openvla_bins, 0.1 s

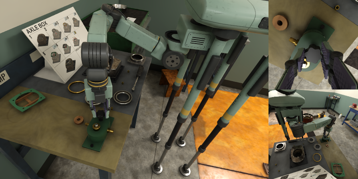R -129 85 592, -10 73 67, 95 -12 27, 31. Base. Camera 573, 10 -74 -67

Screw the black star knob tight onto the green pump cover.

128 128 128 134 95 98 98 128 128 128
